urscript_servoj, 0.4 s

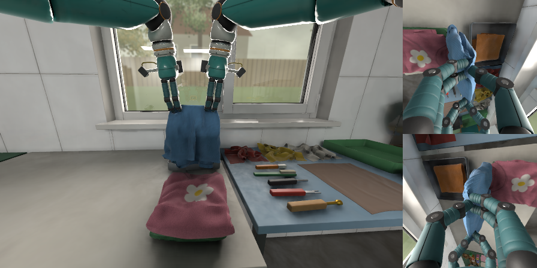R joints 100 23 -57 42 77 -86 -144, 656 -29 1057, 25 14 -96, -97 -2 -25, 0, tips 0 -3 141, 12 7 144, -12 7 145. L joints 98 31 -59 51 79 -87 -141, 655 83 1057, 26 -11 -96, 97 2 26, 0, tips 0 5 143, 12 -10 146, -12 -9 145. Torso joints 481. Base. Head 0 15. Camera 202 0 1086, 97 0 -26, 0 -100 0
servoj([1.7492, 0.3993, -1.0029, 0.7332, 1.3499, -1.5086, -2.5096]) # right
rq_move(255) # right
set_thumb([0.000, -0.003, 0.141]) # right
set_index([0.012, 0.007, 0.144]) # right
set_middle([-0.012, 0.007, 0.145]) # right
servoj([1.7042, 0.5463, -1.0332, 0.8890, 1.3773, -1.5193, -2.4536]) # left
rq_move(255) # left
set_thumb([0.000, 0.005, 0.143]) # left
set_index([0.012, -0.010, 0.146]) # left
set_middle([-0.012, -0.009, 0.145]) # left
set_torso([0.481])
set_base([0.000, 0.000, 0.0000])
set_head([0.0002, 0.2622])

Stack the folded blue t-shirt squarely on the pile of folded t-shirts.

servoj([1.6832, 0.4232, -1.0136, 0.8317, 1.3199, -1.4662, -2.4588]) # right
set_thumb([0.000, 0.013, 0.132]) # right
set_index([0.012, -0.007, 0.137]) # right
set_middle([-0.012, -0.008, 0.137]) # right
servoj([1.6568, 0.5709, -1.0787, 0.9707, 1.3724, -1.4520, -2.4058]) # left
set_thumb([0.000, -0.014, 0.131]) # left
set_index([0.012, 0.007, 0.137]) # left
set_middle([-0.012, 0.006, 0.138]) # left
set_head([0.0025, 0.2622])
